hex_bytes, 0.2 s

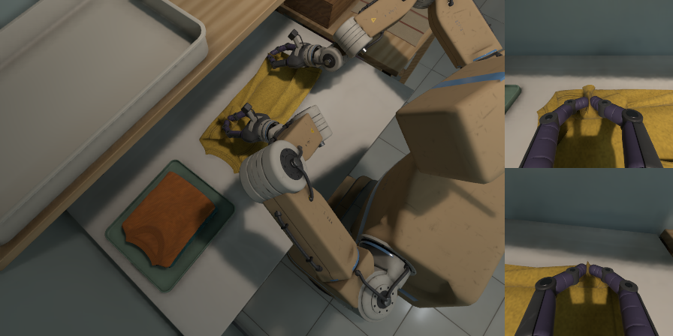R 15 791 691, -72 49 48, 56 0 83, 1, tips 0 -11 145, 0 7 144. L -117 772 441, -72 49 49, 56 1 83, 0, tips 0 9 144, 0 -7 144. Base. Camera 826, -6 93 35, 100 6 0

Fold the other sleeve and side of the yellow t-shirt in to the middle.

7E87FE7FC80581E803FFF8008008008008008007B57FB80683281B7DBFFF800800800800800800800800800
